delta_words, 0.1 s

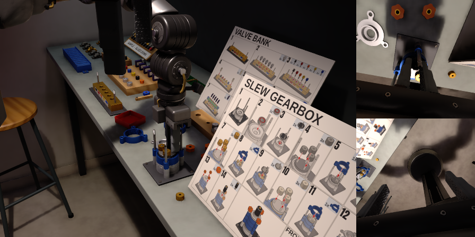R -56 123 424, 0 100 0, -16 0 -99, 110. L -21 495 819, 0 100 0, 45 0 -89, 17. Camera 567, -1 46 89, 100 1 0

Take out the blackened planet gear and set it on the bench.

R right 0 L up 23 tipaway 0 close 3
